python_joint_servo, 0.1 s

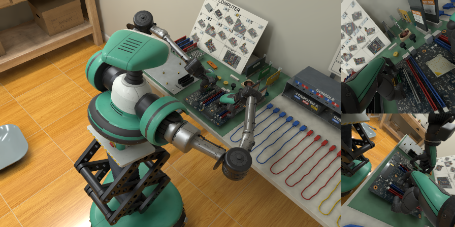R joints 77 80 -57 118 118 -75 -55, 421 -228 877, 0 0 -100, 0 100 0, 20, tips 17 23 106, 17 71 108, 6 44 74, -10 40 66, -21 39 59. L joints 125 16 -105 112 68 -78 99, 483 -59 876, -1 0 -100, -100 1 1, 23, tips 17 -21 106, 16 -73 107, 6 -44 74, -10 -40 66, -21 -39 60. Torso joints 148. Base. Camera -407 -819 1964, 43 51 -74, 76 -65 -1
right.servo_j([1.337, 1.393, -0.993, 2.062, 2.064, -1.308, -0.969])
right.gripper.move(0.020)
right.move_thumb(0.017, 0.023, 0.106)
right.move_index(0.017, 0.071, 0.108)
right.move_middle(0.006, 0.044, 0.074)
right.move_ring(-0.010, 0.040, 0.066)
right.move_little(-0.021, 0.039, 0.059)
left.servo_j([2.185, 0.285, -1.827, 1.948, 1.186, -1.367, 1.733])
left.gripper.move(0.023)
left.move_thumb(0.017, -0.021, 0.106)
left.move_index(0.016, -0.073, 0.107)
left.move_middle(0.006, -0.044, 0.074)
left.move_ring(-0.010, -0.040, 0.066)
left.move_little(-0.021, -0.039, 0.060)
torso.move(0.148)
base.move(0.000, 0.000, 0.000)

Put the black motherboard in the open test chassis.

right.servo_j([1.323, 1.394, -1.001, 2.062, 2.054, -1.292, -0.980])
right.move_thumb(0.017, 0.022, 0.107)
right.move_index(0.017, 0.072, 0.108)
right.move_little(-0.021, 0.040, 0.059)
left.servo_j([2.172, 0.282, -1.838, 1.948, 1.168, -1.361, 1.742])
left.move_thumb(0.017, -0.020, 0.106)
left.move_middle(0.006, -0.044, 0.075)
left.move_ring(-0.011, -0.041, 0.066)
